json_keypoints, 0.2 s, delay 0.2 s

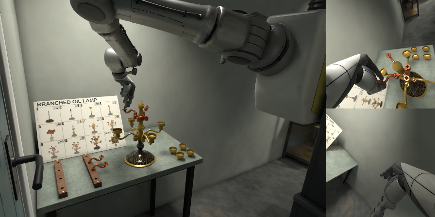R 585 -206 488, 0 -6 -100, 96 28 -2, 104, tips 9 -10 133, 25 112 135, 7 113 135, -11 113 131. L 578 413 284, -5 9 -99, -74 66 10, 0, tips 17 -39 134, 18 -62 135, 7 -49 68, -11 -46 60. Base. Camera -318 668 543, 86 -43 -28, -43 -90 5
{"right": {"points": [584.6, -197.9, 607.4, 525.4, -222.8, 488.6, 644.2, -188.5, 486.7], "thumb": [8.8, -10.0, 133.1], "index": [24.9, 112.3, 134.9], "middle": [6.5, 112.7, 135.3], "ring": [-11.4, 113.1, 131.3]}, "left": {"points": [584.0, 401.6, 403.4, 570.5, 419.6, 285.1, 585.4, 406.2, 283.1], "thumb": [16.6, -39.0, 134.2], "index": [17.7, -62.1, 135.1], "middle": [6.7, -48.6, 67.6], "ring": [-10.9, -46.1, 60.4]}, "base": [0.0, 0.0, 0.000]}

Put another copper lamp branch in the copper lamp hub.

{"right": {"points": [584.6, -197.7, 607.5, 525.3, -222.5, 488.8, 644.2, -188.3, 486.7], "thumb": [8.8, -9.9, 133.1], "index": [24.9, 112.2, 134.9], "ring": [-11.4, 113.0, 131.4]}, "left": {"points": [573.1, 452.5, 413.5, 561.0, 477.4, 295.5, 578.3, 448.8, 292.5], "thumb": [15.5, -29.3, 134.2], "index": [16.6, -71.7, 135.1], "middle": [6.8, -45.8, 76.8], "ring": [-10.9, -44.1, 70.2]}, "base": [-0.1, -0.1, 0.000]}
